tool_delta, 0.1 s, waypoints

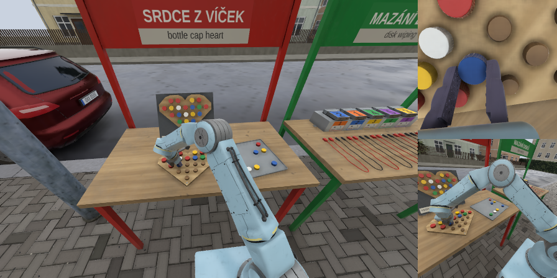R -169 619 550, 23 94 26, 77 -1 -64, 30. Base. Camera 659, 0 62 79, 100 0 0

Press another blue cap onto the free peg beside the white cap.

R494500516500499500471 B501500500
